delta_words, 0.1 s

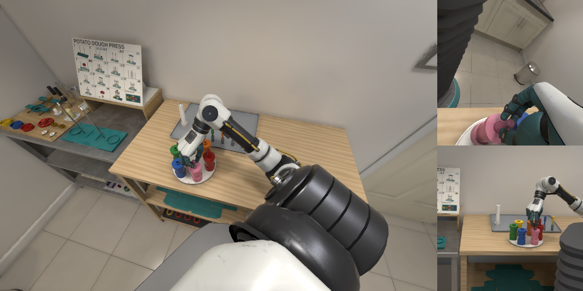R -91 518 348, -1 100 0, -75 0 -66, 10, tips 15 33 124, 24 57 125, 6 58 125, -10 43 56, -22 42 50. Base. Head -44 50. Camera 648, 0 77 64, 100 -1 0

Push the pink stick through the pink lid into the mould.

R right 1 up 20 open 17t500490500i501513500m500511500r500498504l500498504 B500500500
